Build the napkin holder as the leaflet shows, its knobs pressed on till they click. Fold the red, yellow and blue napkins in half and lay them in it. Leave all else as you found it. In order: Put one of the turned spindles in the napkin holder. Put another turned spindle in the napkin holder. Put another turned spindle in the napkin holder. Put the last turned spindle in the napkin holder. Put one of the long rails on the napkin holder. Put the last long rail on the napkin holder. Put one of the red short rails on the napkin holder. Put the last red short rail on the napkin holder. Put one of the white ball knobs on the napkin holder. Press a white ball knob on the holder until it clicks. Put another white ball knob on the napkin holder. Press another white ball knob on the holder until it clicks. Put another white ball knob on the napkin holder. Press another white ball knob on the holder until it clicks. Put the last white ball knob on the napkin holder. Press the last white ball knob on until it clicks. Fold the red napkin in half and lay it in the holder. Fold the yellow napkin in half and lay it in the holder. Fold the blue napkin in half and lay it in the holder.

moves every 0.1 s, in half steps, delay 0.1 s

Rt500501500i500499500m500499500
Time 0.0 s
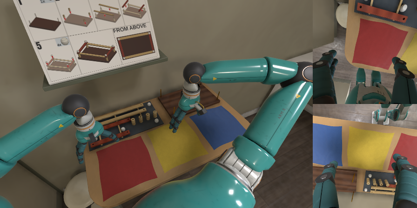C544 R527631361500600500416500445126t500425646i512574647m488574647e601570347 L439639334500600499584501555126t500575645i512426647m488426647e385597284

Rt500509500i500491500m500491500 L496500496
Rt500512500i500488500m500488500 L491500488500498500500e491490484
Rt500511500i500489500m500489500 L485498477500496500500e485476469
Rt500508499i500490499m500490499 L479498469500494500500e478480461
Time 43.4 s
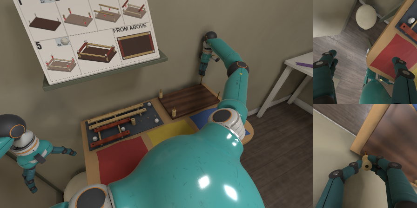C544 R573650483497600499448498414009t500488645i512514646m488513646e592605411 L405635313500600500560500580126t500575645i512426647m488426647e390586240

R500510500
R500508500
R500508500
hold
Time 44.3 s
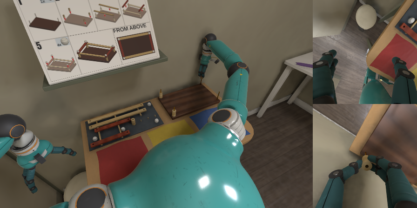C544 R573653483497600499448498414009t500488645i512514646m488513646e592606411 L405635313500600500560500580126t500575645i512426647m488426647e390586240

R500522500
R500526500
R500528500
R500530500
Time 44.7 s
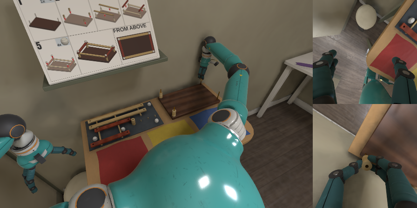C544 R573658483497600499448498415009t500488645i512514646m488513646e593608411 L405635313500600500560500580126t500575645i512426647m488426647e390586240

R500530500
R500528500
R500524500
R500518500
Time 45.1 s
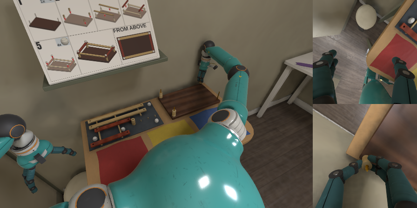C544 R573664483497600499448498415009t500488645i512514646m488513646e594610411 L405635313500600500560500580126t500575645i512426647m488426647e390586240

R500512500
R500506500
hold
hold
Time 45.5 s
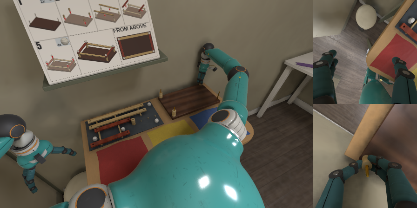C544 R573667483497600499448498415009t500488645i512514646m488513646e594611411 L405635313500600500560500580126t500575645i512426647m488426647e390586240

Rt500505498i500494497m500497499
Rt500502499i500498499m500499499
Rt500499500i500501500m500501500
Rt500498500i500502500m500502500
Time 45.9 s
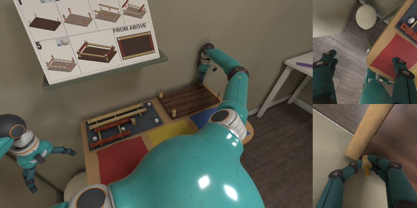C544 R573667483497600499448498415011t500487645i512515646m488514646e594611411 L405635313500600500560500580126t500575645i512426647m488426647e390586240

Rt500497500i500503500m500503500
Rt500496500i500504500m500505500
Rt500489500i500510500m500511500
Ri500508500m500508500
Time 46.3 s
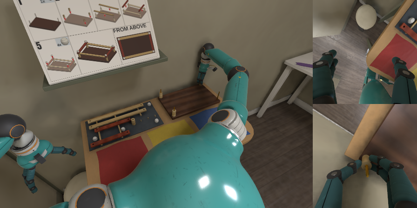C544 R573667483497600499448498415018t500483645i512518646m488518646e594611411 L405635313500600500560500580126t500575645i512426647m488426647e390586240

hold
Ri500502500
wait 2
R500490500
R502480498
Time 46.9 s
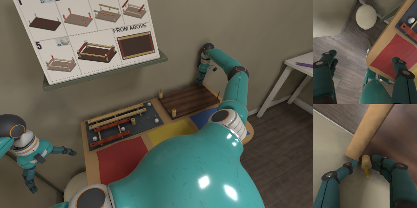C544 R573667483497600499448498415033t500474645i512525646m488524646e594611411 L405635313500600500560500580126t500575645i512426647m488426647e390586240

R510476490
R517478479
R526478467e541470474 Le500500498
R526478457500498500500e548460466
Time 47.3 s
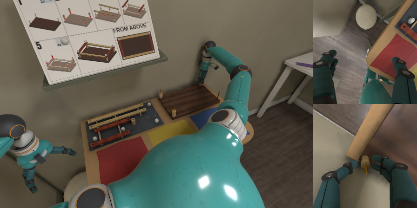C544 R575662480498600499448498415033t500474645i512525646m488525646e597608409 L405635313500600500560500580126t500575645i512426647m488426647e390586240

R503484446500492500500
R473492437500484500500
R453500432500480500500
R443502433502480500500
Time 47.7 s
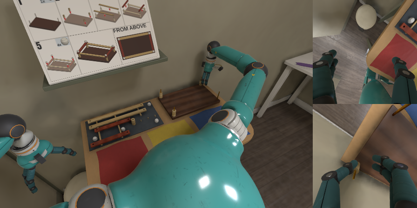C544 R576659469498600500453499411033t500474645i512525646m488525646e607600401 L405635313500600500560500580126t500575645i512426647m488426647e390586240

R433502439502478500500
R427502447500478500500
R422504456498476502500
R418504460498476502500
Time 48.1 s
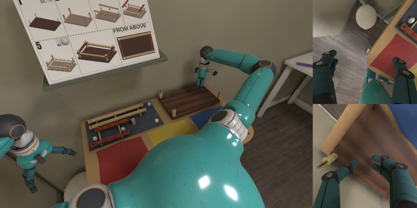C544 R560659454499600501470501405033t500474645i512525646m488525646e610597398 L405635312500600500560500580126t500575645i512426647m488426647e390586240

R418502460498476500500
R416502460500476500500
R416502460500476502500
R418504460498476502500
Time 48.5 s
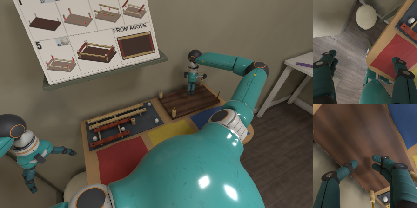C544 R542660445499600501488501401033t500474645i512525646m488525646e604602403 L405635313500600500560500580126t500575645i512426647m488426647e390586240

R418502460498476500500
R416502460500476500500e450522534
R416502460500478500500
R416504458500476500500
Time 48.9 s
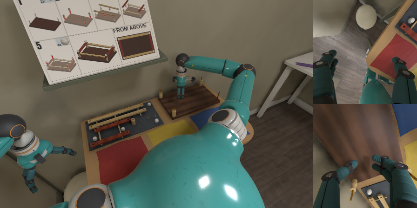C544 R525660436498600500506500400033t500474645i512525646m488525646e594607411 L405635313500600499560500580126t500575645i512426647m488426647e390586240

R418504458500476500500
R420504460500478500500
R424502460498482502500
R428502457498488502500
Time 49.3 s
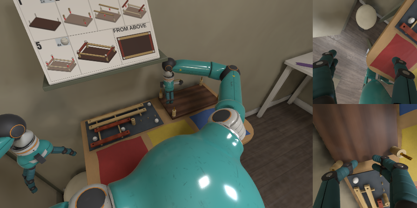C544 R507661427499600500523500403033t500474645i512525646m488525646e580613416 L405635313500600500560500580126t500575645i512426647m488426647e390586240

R432502457500490500500
R432502457500490500500
R432502457500492500500
R434502457500492500500
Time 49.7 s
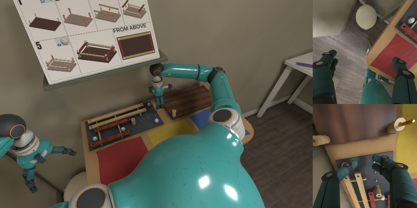C544 R492661417499600499530500405033t500474645i512525646m488525646e565616419 L405635313500600500560500580126t500575645i512426647m488426647e390586240

R434502455500492500500
R432504455500490502500e432500501
R434502457500490502500e432500497
R438502461500492500500
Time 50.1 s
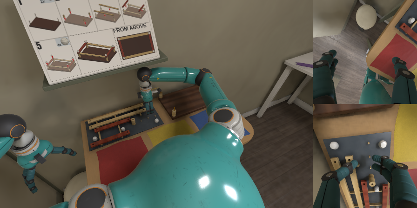C544 R480662409499600499536500407033t500474645i512525646m488525646e553617420 L405635313500600499560500580126t500575645i512426647m488426647e390586240

R444504467500494500500
R453506472
R459506476500498502500
R461506480
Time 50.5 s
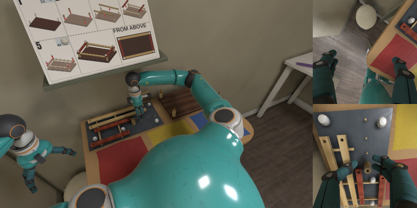C544 R468663401499600499540500408033t500474645i512525646m488525646e540618418 L405635313500600500560500580126t500575645i512426647m488426647e390586240

R469506483
R477506489500500500500
R488504495
R496500498
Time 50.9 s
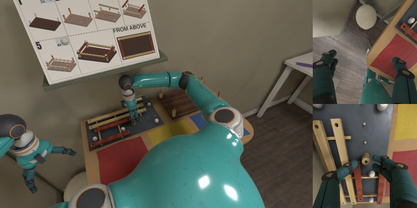C544 R461664397499600499541500409033t500474645i512525646m488525646e533619416 L405635313500600500560500580126t500575645i512426647m488426647e390586240

hold
hold
R500508500
R500516500
R500522500
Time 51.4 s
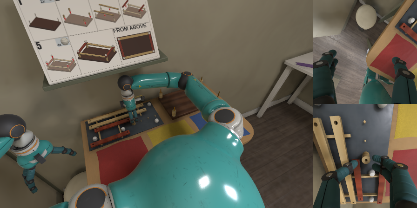C544 R460665397498600499541500409033t500474645i512525646m488525646e533619416 L405635313500600500560500580126t500575645i512426647m488426647e390586240

R502524500
R502522500
R500518500
hold
